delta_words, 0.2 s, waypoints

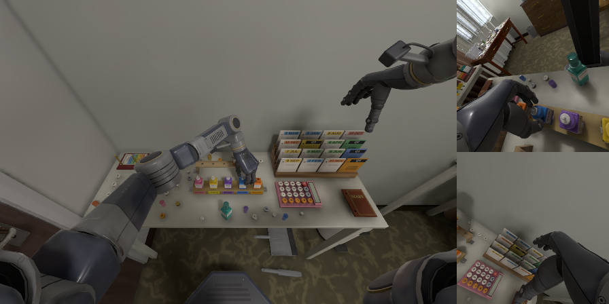R 341 260 370, 0 100 0, 0 0 100, 96, tips 15 -12 123, 21 106 124, 4 106 125, -13 107 122, -28 104 102. L 63 598 387, 0 100 0, -63 0 78, 33, tips 16 -23 125, 24 -70 126, 6 -71 126, -10 -41 63, -21 -39 57. Base. Head 0 48. Camera 694, 0 74 67, 100 0 0

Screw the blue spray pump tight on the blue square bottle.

R away 1 tipaway 0 L left 1 down 1 ccw 17 close 1t500500500i501500500m500501499r500501502l501500502 B500500500 E500500
